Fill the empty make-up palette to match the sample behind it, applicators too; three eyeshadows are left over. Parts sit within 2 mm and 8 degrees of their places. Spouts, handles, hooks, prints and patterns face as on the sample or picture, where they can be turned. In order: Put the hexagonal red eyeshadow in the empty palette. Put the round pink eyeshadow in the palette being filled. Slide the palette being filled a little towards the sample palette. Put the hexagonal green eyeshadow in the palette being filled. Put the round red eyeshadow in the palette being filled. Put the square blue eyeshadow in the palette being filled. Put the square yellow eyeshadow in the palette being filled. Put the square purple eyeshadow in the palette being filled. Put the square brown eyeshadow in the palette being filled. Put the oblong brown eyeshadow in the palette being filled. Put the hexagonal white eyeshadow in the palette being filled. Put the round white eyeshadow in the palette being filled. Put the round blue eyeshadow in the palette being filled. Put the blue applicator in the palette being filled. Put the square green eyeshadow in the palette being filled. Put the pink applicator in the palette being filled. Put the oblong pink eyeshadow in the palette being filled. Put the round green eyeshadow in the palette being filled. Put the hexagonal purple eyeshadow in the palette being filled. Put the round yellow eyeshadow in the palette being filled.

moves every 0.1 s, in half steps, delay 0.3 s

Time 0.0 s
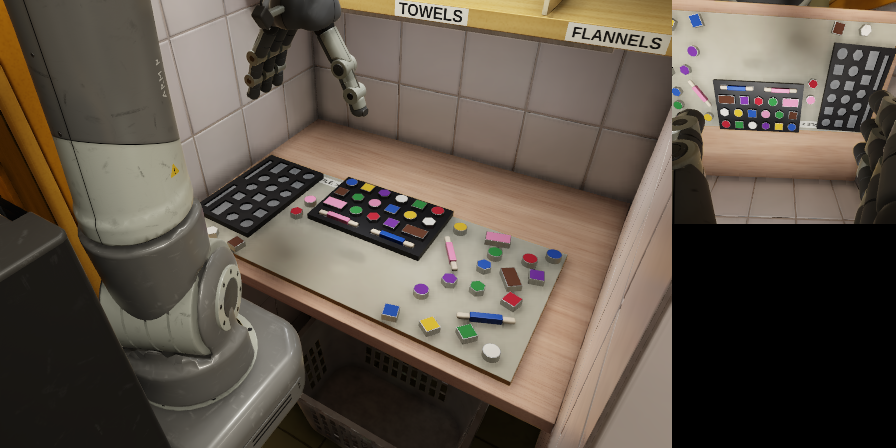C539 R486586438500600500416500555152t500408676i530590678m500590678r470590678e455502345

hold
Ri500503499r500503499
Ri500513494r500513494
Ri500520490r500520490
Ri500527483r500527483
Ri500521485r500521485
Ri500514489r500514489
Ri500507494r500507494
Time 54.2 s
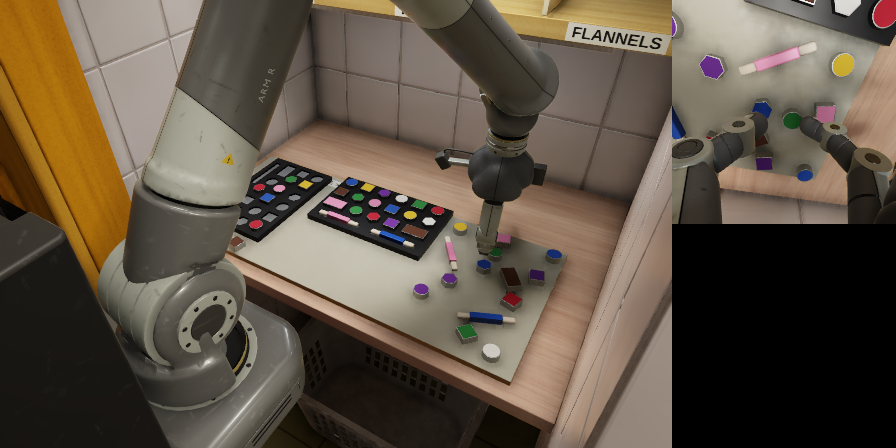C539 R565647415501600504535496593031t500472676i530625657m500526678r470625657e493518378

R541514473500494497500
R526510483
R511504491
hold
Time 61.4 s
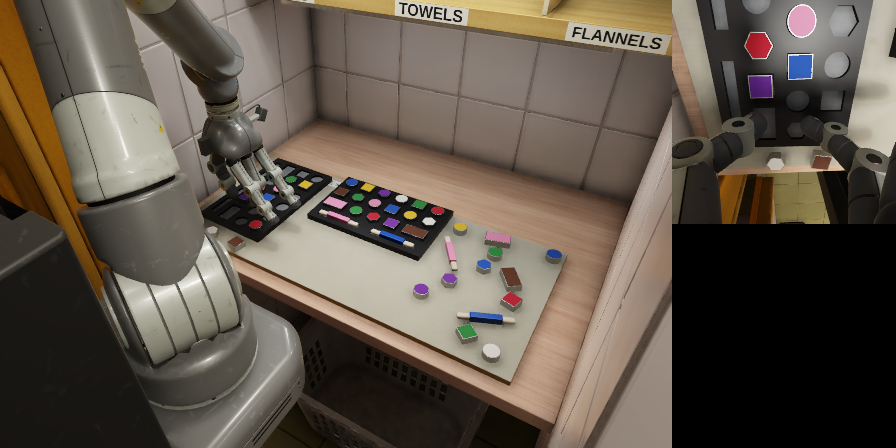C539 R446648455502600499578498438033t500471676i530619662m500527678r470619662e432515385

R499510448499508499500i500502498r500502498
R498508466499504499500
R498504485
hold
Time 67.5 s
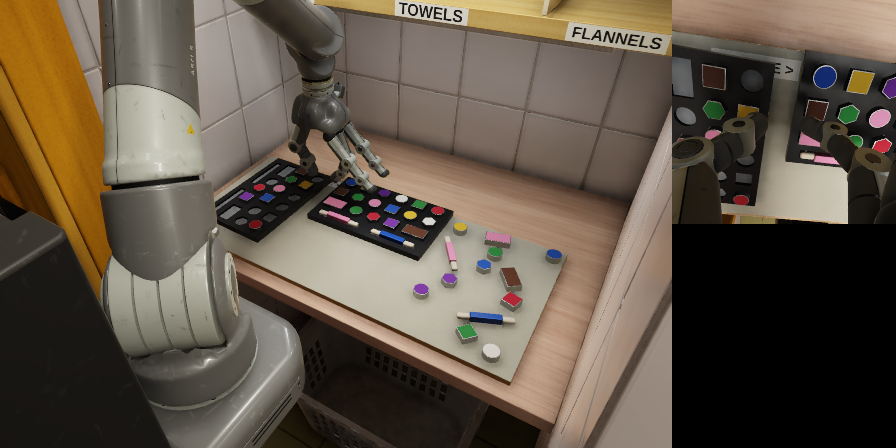C539 R491646469500600500589500455032t500472676i530622659m500527678r470622659e451520398

R573500423499488499500i500504496e526488475
R573500426499486499500
R576498426499486499500r500504496
R577500427499486499500
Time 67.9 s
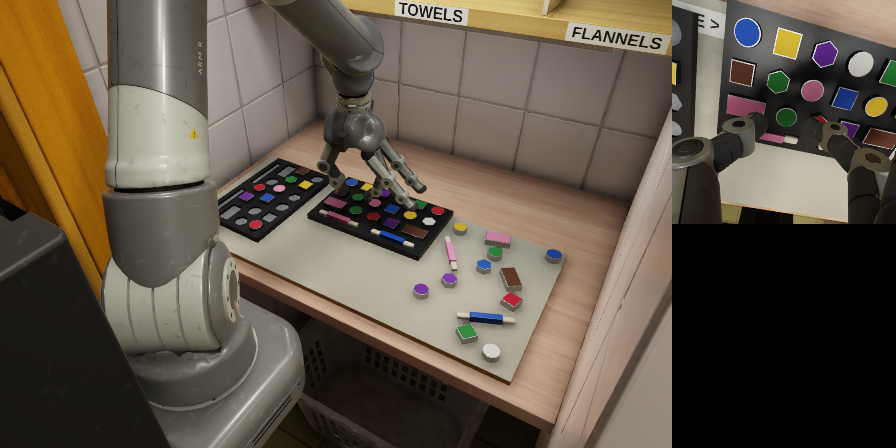C539 R507646451500600500594500465032t500472676i530622659m500527678r470622659e459515391

R577502430499488499500
R579500431500488500500
R580500433500486500500
R582500434499486499500
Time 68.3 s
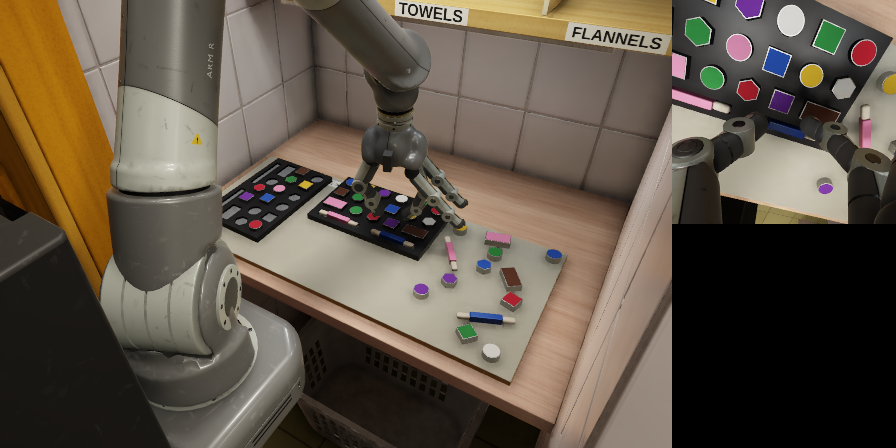C539 R525646435501600500597499475032t500472676i530622659m500527678r470622659e467514386

R584502438499486499500
R585502439499488499500
R585506439499488499500
R582510442500486500500
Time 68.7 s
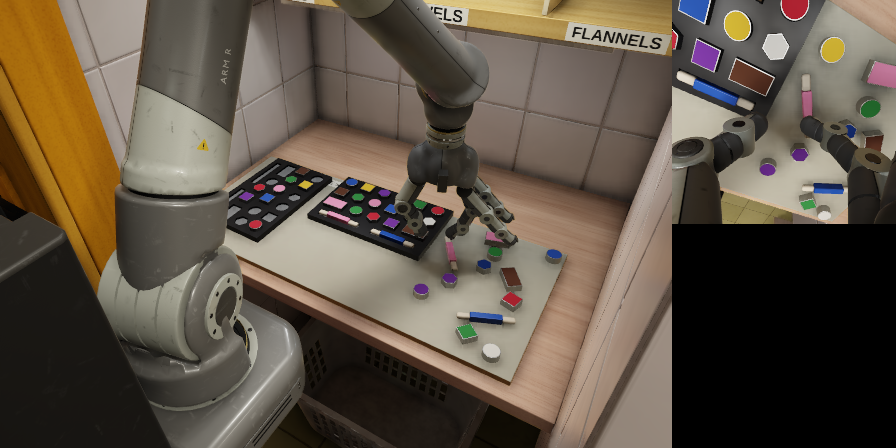C539 R543646420501600500599499486032t500472676i530622659m500527678r470622659e476514384

R574512451500486500500
R563514463500488497500
R544512475500490497500
R526510486
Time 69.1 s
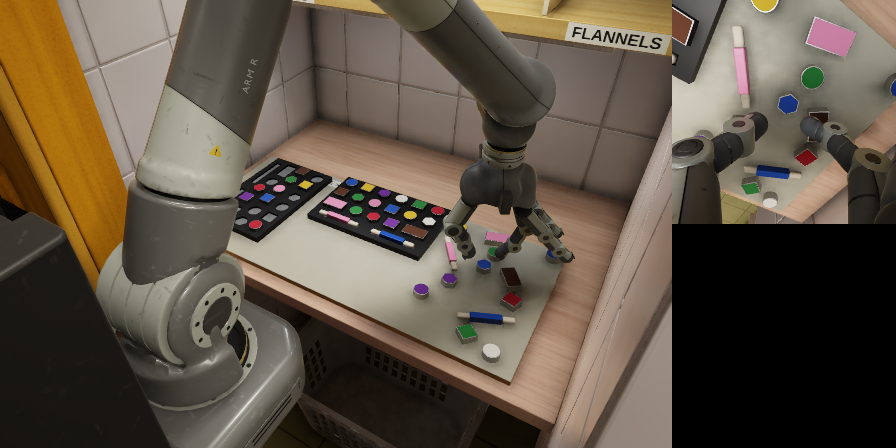C539 R562648408500600500600500497032t500472676i530622659m500527678r470622659e488518383

R512506492500498500500
hold
hold
hold
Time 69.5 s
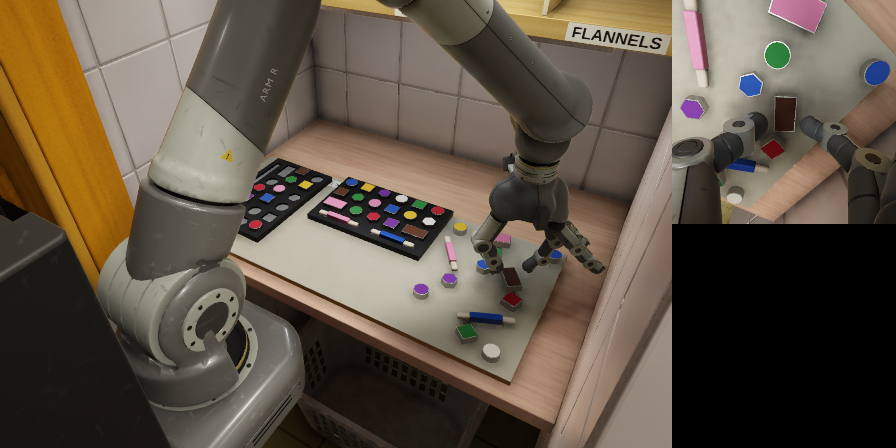C539 R569651404501600500600499502032t500472676i530622659m500527678r470622659e493521383

R500512500
R500524500
R500528500
R500522500t500505500i500503498m500495500r500502498
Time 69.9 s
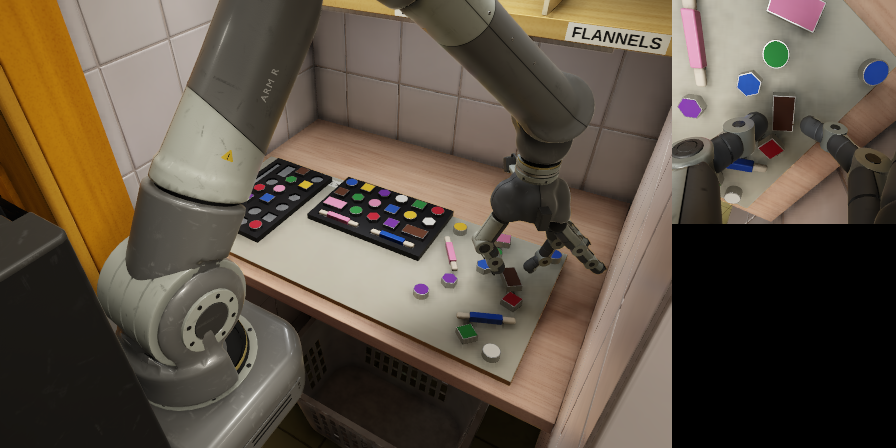C539 R569652404501600500600499502032t500472676i530622659m500527678r470622659e494521384

R500512500t500506500m500494500
R500504500m500494500
Rt500506500m500494500r500503497
Rt500502499m500497499
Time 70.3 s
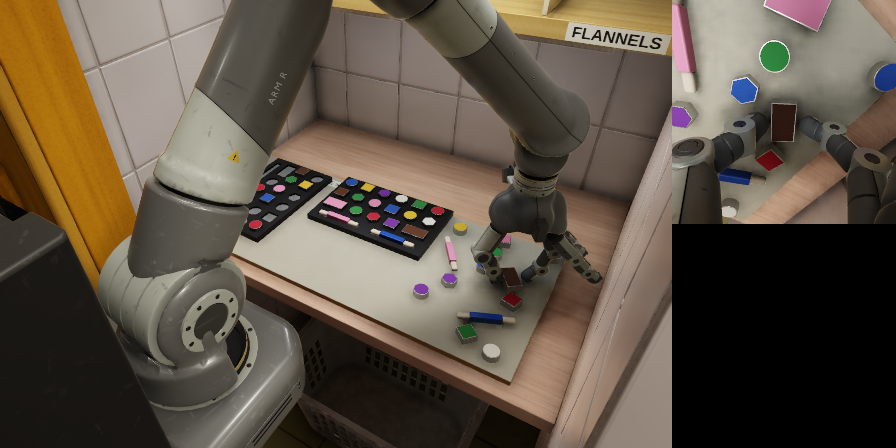C539 R569656404501600500600499502026t500474676i530624658m500523679r470621660e496523385

Rt500503499i500496503m500495498r500501499
Ri500494505r500499500
R500488500i500494505
R499474501i500495504m500497499r500500499
R490466505500502497500i500495504r500502498
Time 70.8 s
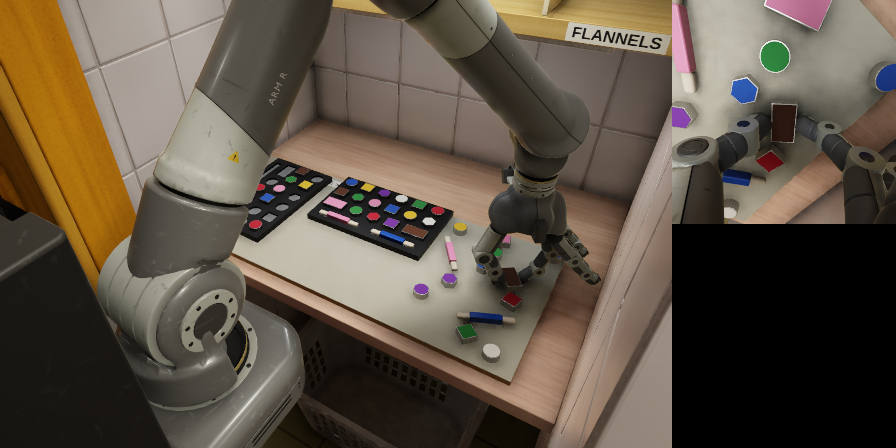C539 R569656404501600500600499502022t500476676i530622659m500521678r470620661e496523385

R478466510500504500500
R457472518500508500500i500496503
R439478525500512500500
R419484535499512501500
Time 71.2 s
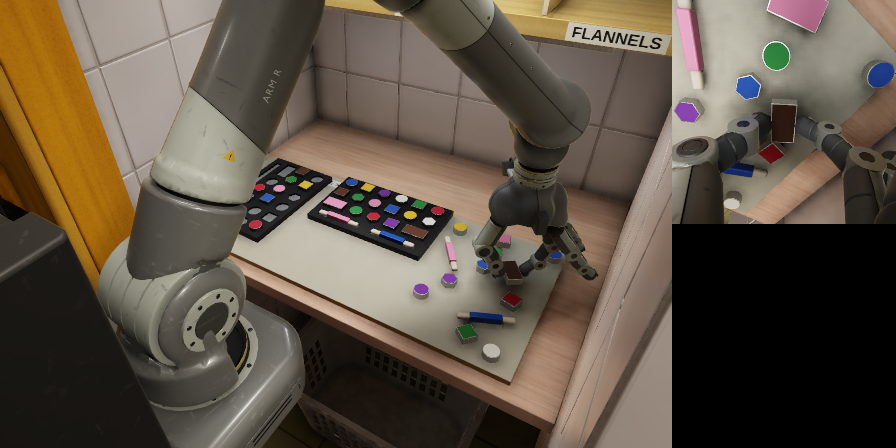C539 R567651405502600500600498501022t500476676i530616664m500521678r470613666e491520383

R408490538499512501500
R403496541499512501500
R401500540500512500500
R403500541500512500500
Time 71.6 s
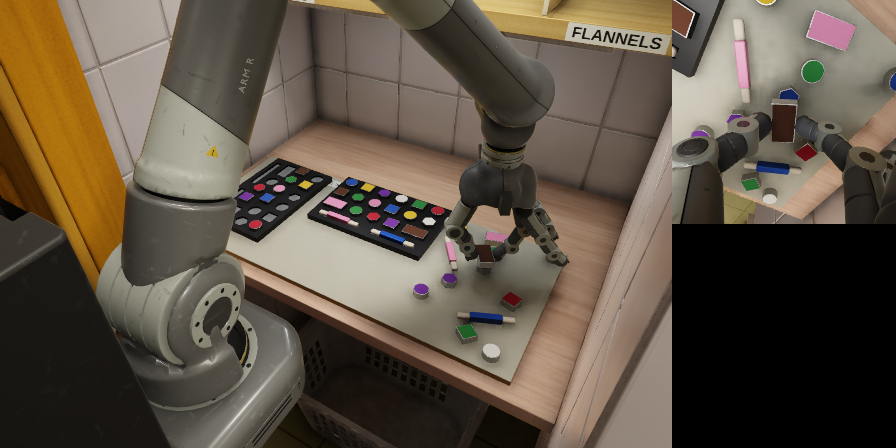C539 R552646411501600500600499492022t500476676i530613666m500521678r470613667e479514381

R403500541500512503500
R403500541500514503500
R403500541500514503500
R403500541501512501500
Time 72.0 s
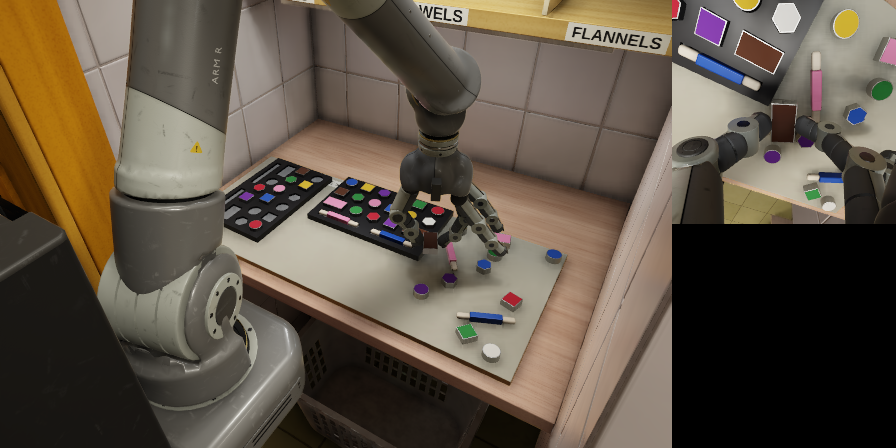C539 R530646420502600500598498483022t500476676i530613666m500521678r470613667e468510378

R403500541500512500500
R403498538499512501500
R403498541500512503500
R403500541501512501500e465500503
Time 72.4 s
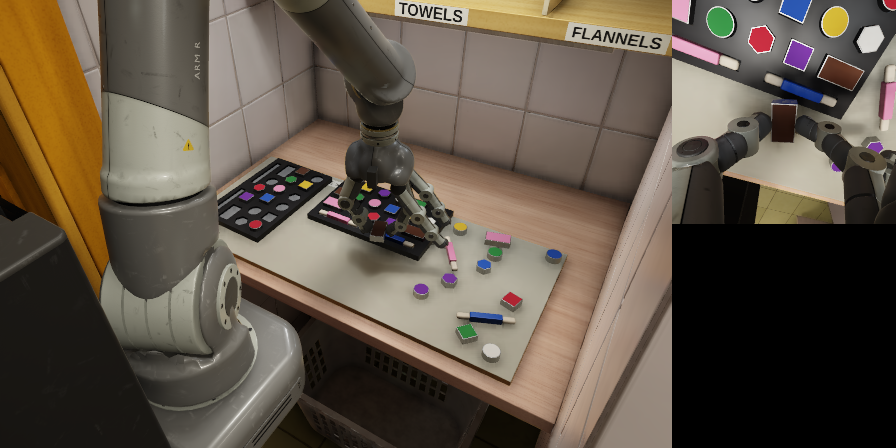C539 R508646429501600500596499472022t500476676i530613666m500521678r470613667e460508375

R401500540501512501500
R401500540500512503500
R404500540500512503500
R404502543501512501500
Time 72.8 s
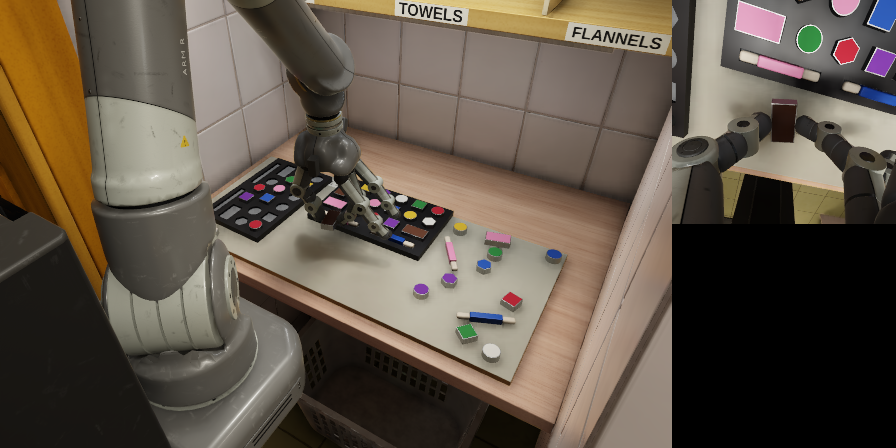C539 R486646438501600500593499463022t500476676i530613666m500521678r470613667e452508375

R403504541500512500500
R403506541500512500500
R405512538501512501500
R417514535501512501500
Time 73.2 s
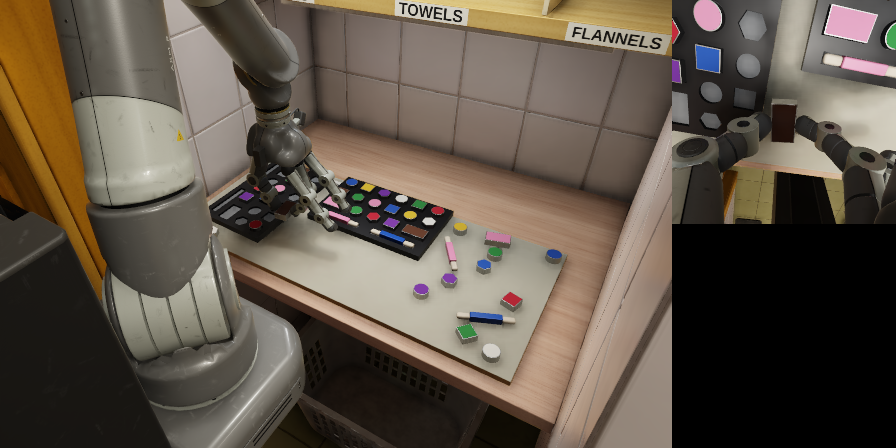C539 R464646447501600500589499454022t500476676i530613666m500521678r470613667e444510378

R431514529501512501500
R453514519501510501500
R474512511501506501500
R490514505
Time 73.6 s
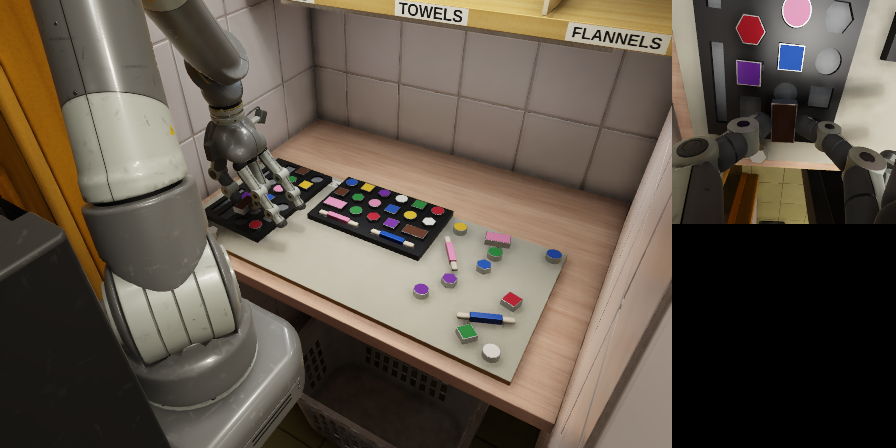C539 R444649455501600499584499446022t500476676i530613666m500521678r470613667e436513384

R497514503
R500508500
hold
hold
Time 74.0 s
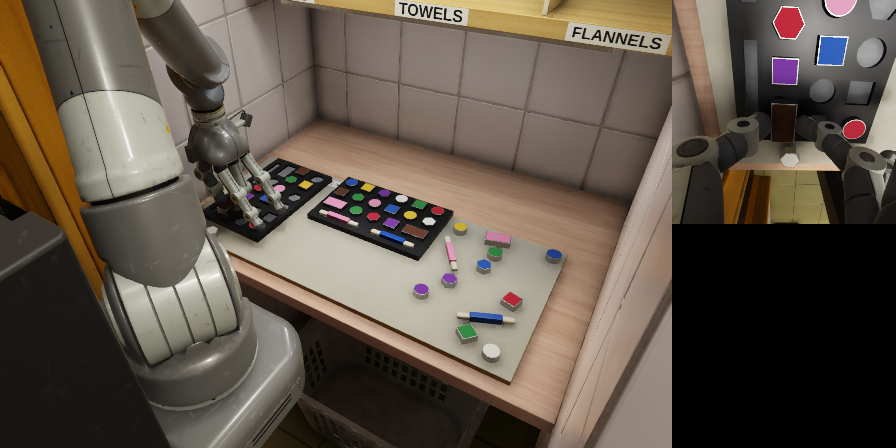C539 R438652457500600500582500442022t500476676i530613666m500521678r470613667e434515386

hold
hold
R500502497
hold
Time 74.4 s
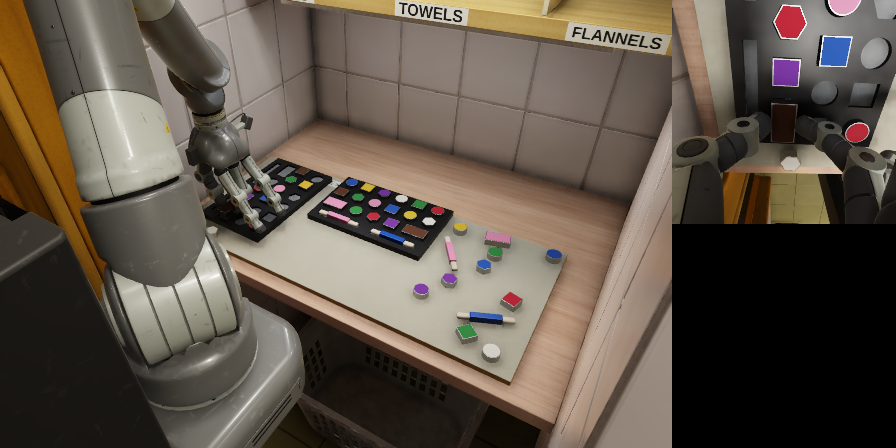C539 R438653457500600500582500443022t500476676i530613666m500521678r470613667e434515386

R500502500
R500502500
R500502500m500497499r500504497
Rt500501500m500499500r500502499
Rt500499500m500501500r500501500
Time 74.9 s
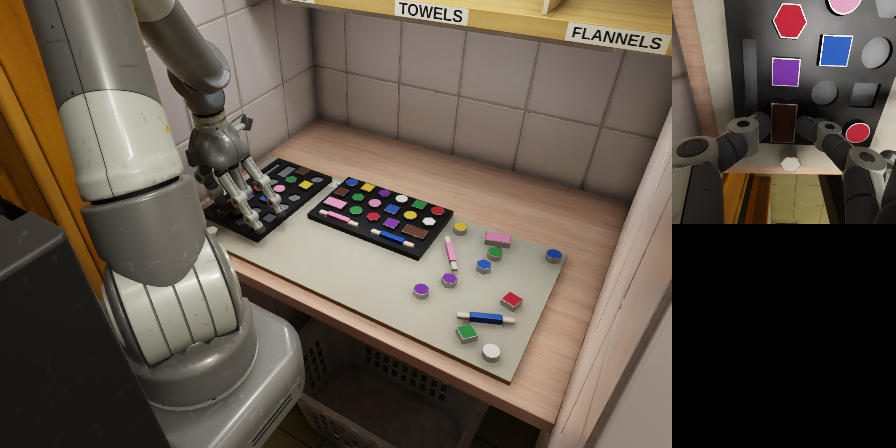C539 R438653457500600500582500443022t500476676i530613666m500521678r470613667e434515387

R500498500t500498500m500502500
R501496499t500497500m500503500
R501490499
R499486499t500497500i500505497m500504500r500505496
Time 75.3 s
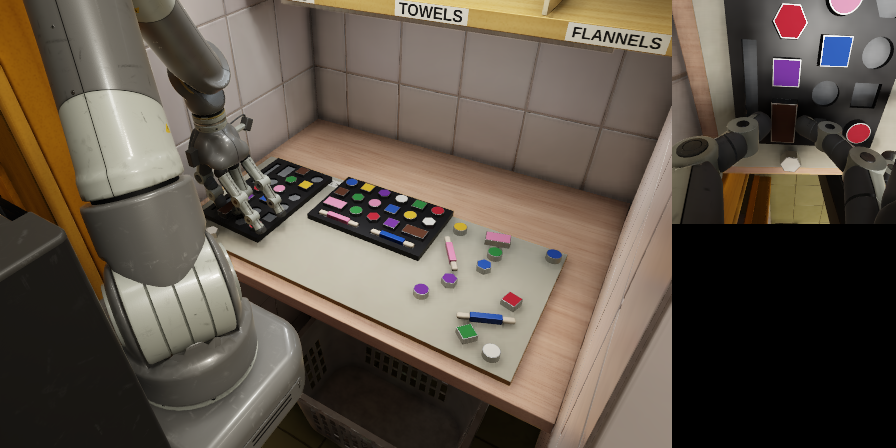C539 R438653457500600500582500443025t500475677i530613666m500522679r470614666e434515387

R498486496500496500500i500508494m500503500r500507494
R495486490500490500500i500508493m500502500r500510492
R491488481500480500500t500500499i500505495r500509492
R486492471499470499500i500503497r500509493
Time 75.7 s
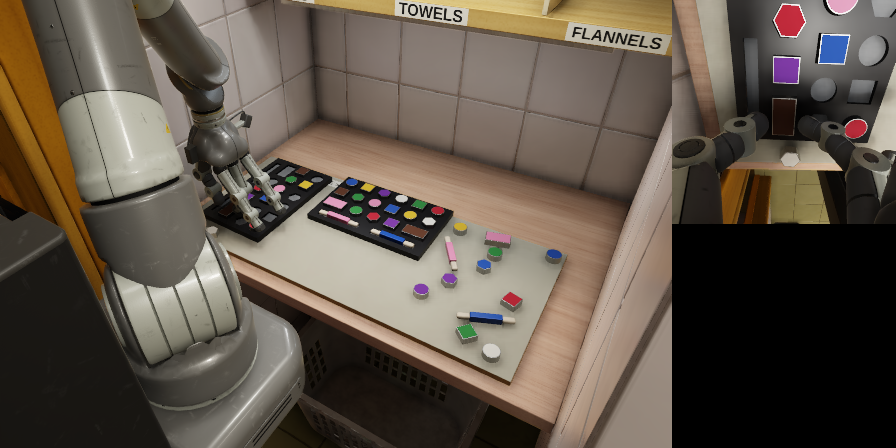C539 R438651457500600500583500444031t500472677i530619662m500526678r470614666e434514385

R481494461499466499500i500503498r500505496
R480498457500466500500r500504496
R483502460500468500500i500505496
R486506465499470499500i500505495
